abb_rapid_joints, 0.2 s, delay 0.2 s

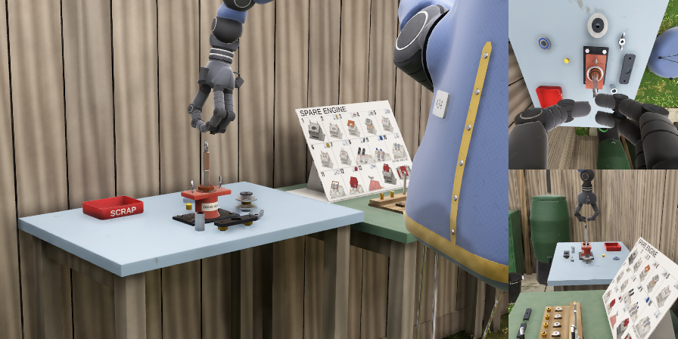R joints 33 125 -55 108 -51 29 -21, 396 -840 1021, 24 12 -96, -43 90 1, 5, tips 0 -15 159, 15 12 160, -15 14 160. Torso joints 646. Base. Camera 773 1176 1322, -24 -95 -19, -97 24 1
MoveAbsJ [33.3,125.0,-54.6,108.0,-50.5,28.7,-20.9], vmax, fine, tool0;
g_MoveTo 5.5;
Set_thumb [0.0,-15.2,158.8];
Set_index [15.2,11.7,160.2];
Set_middle [-15.2,14.0,160.4];
Set_torso [646.1];
Set_base [0.0,0.0,0.0];

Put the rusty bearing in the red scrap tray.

MoveAbsJ [33.6,123.5,-56.9,108.1,-48.9,26.8,-20.9], vmax, fine, tool0;
g_MoveTo 33.0;
Set_thumb [0.0,-31.3,160.7];
Set_index [15.2,28.9,160.2];
Set_middle [-15.2,29.1,160.4];
